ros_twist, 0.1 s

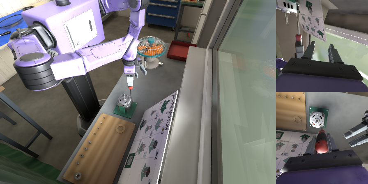R 446 -60 226, 0 0 -100, -43 90 0, 33. L 444 68 174, 80 -60 -6, 60 80 -1, 46. Base. Camera 721 -513 755, -29 58 -76, 89 46 1

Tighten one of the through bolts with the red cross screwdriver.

right_twist: {linear: {x: -0.005, y: 0.003, z: 0.000}, angular: {x: 0.02, y: 0.03, z: -0.97}}
right_gripper: {position: 0.000}
left_twist: {linear: {x: 0.000, y: 0.000, z: 0.000}, angular: {x: 0.00, y: 0.00, z: 0.00}}
left_gripper: {position: 0.046}
cmd_vel: {linear: {x: 0.000, y: 0.000}, angular: {z: 0.00}}
